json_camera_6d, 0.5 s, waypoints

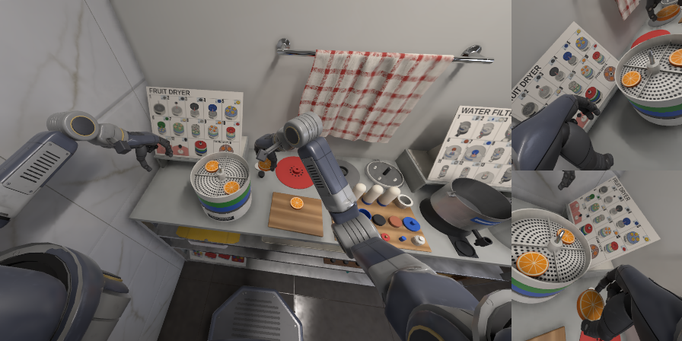R 35 -31 620, 5 60 80, -63 -60 49, 34, tips 16 11 125, 15 77 125, 6 44 64, -10 42 58, -22 41 53. L -338 -36 612, 0 64 77, -52 66 -55, 69, tips 15 -5 124, 24 -88 125, 6 -89 125, -10 -40 66, -21 -39 59. Base. Head 5 50. Camera 1500, 0 -64 -77
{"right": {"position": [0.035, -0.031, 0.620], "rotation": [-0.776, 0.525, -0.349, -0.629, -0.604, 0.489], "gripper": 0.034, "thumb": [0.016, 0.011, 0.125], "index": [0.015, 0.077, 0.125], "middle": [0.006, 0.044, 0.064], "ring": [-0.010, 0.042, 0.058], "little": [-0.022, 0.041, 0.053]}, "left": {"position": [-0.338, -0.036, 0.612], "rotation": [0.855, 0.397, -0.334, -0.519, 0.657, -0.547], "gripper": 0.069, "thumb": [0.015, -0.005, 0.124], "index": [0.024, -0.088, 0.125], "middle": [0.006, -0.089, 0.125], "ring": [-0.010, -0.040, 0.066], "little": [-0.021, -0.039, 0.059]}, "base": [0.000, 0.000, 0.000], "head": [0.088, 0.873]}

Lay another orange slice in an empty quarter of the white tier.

{"right": {"position": [-0.073, -0.047, 0.644], "rotation": [-0.776, 0.526, -0.349, -0.629, -0.607, 0.485], "gripper": 0.019, "thumb": [0.016, 0.019, 0.124], "index": [0.016, 0.070, 0.125], "middle": [0.006, 0.044, 0.064], "ring": [-0.010, 0.042, 0.058], "little": [-0.021, 0.041, 0.052]}, "left": {"position": [-0.338, -0.036, 0.612], "rotation": [0.855, 0.397, -0.335, -0.519, 0.657, -0.547], "gripper": 0.069, "thumb": [0.015, -0.005, 0.124], "index": [0.024, -0.089, 0.125], "middle": [0.006, -0.089, 0.125], "ring": [-0.010, -0.040, 0.065], "little": [-0.021, -0.039, 0.059]}, "base": [0.000, 0.000, 0.000], "head": [0.090, 0.870]}
